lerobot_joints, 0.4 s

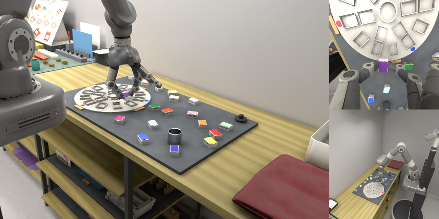R joints -20 26 -10 123 -4 34 17, 510 81 88, 6 -2 -100, 94 -32 6, 21, tips 0 -26 176, 30 124 158, 0 19 177, -30 124 158. Torso joints 780. Base. Camera -212 -668 492, 72 56 -41, 63 -77 4
{"j1.pos": -20.1, "j2.pos": 26.0, "j3.pos": -9.9, "j4.pos": 122.6, "j5.pos": -3.5, "j6.pos": 33.6, "j7.pos": 17.1, "grip.pos": 14, "thumb_x.pos": 0.0, "thumb_y.pos": -25.7, "thumb_z.pos": 175.6, "index_x.pos": 30.3, "index_y.pos": 123.7, "index_z.pos": 157.9, "middle_x.pos": 0.0, "middle_y.pos": 18.8, "middle_z.pos": 177.3, "ring_x.pos": -30.3, "ring_y.pos": 123.7, "ring_z.pos": 157.9, "t1.pos": 780.3, "forward.pos": 0.0, "left.pos": 0.0, "turn_left.pos": 0.0}

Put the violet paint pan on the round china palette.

{"j1.pos": -27.5, "j2.pos": 28.7, "j3.pos": -12.8, "j4.pos": 122.3, "j5.pos": 0.3, "j6.pos": 31.6, "j7.pos": 32.8, "grip.pos": 4, "thumb_x.pos": 0.0, "thumb_y.pos": -19.3, "thumb_z.pos": 173.4, "index_x.pos": 30.3, "index_y.pos": 127.5, "index_z.pos": 154.0, "middle_x.pos": 0.0, "middle_y.pos": 8.7, "middle_z.pos": 173.3, "ring_x.pos": -30.3, "ring_y.pos": 127.5, "ring_z.pos": 154.0, "t1.pos": 780.3, "forward.pos": 0.1, "left.pos": 0.0, "turn_left.pos": 0.0}
